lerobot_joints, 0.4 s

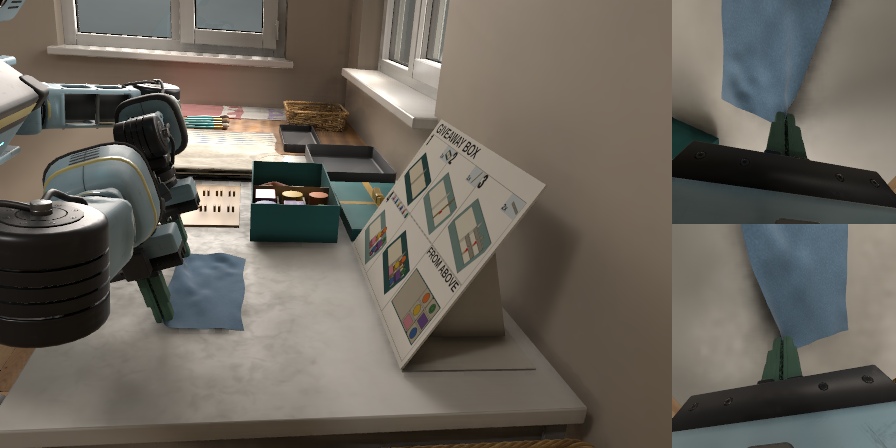R joints 125 28 -93 127 71 -89 10, 435 -73 21, 29 1 -96, 96 -1 29, 2. L joints 122 42 -90 133 69 -91 2, 437 144 22, 29 0 -96, -96 0 -29, 2. Torso joints 265. Base. Camera 552 -815 444, 15 92 -35, 99 -14 7
{"right_j1.pos": 125.0, "right_j2.pos": 28.3, "right_j3.pos": -93.4, "right_j4.pos": 127.4, "right_j5.pos": 70.7, "right_j6.pos": -89.5, "right_j7.pos": 9.9, "right_grip.pos": 2, "left_j1.pos": 121.7, "left_j2.pos": 41.8, "left_j3.pos": -89.9, "left_j4.pos": 133.2, "left_j5.pos": 69.3, "left_j6.pos": -90.7, "left_j7.pos": 1.5, "left_grip.pos": 2, "t1.pos": 264.9, "forward.pos": 0.0, "left.pos": 0.0, "turn_left.pos": 0.0}

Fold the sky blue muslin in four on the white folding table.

{"right_j1.pos": 124.2, "right_j2.pos": 28.1, "right_j3.pos": -94.2, "right_j4.pos": 130.0, "right_j5.pos": 68.8, "right_j6.pos": -90.2, "right_j7.pos": 12.8, "right_grip.pos": 3, "left_j1.pos": 120.8, "left_j2.pos": 41.8, "left_j3.pos": -90.8, "left_j4.pos": 136.2, "left_j5.pos": 67.0, "left_j6.pos": -91.6, "left_j7.pos": 4.4, "left_grip.pos": 3, "t1.pos": 264.9, "forward.pos": 0.0, "left.pos": 0.2, "turn_left.pos": 0.0}
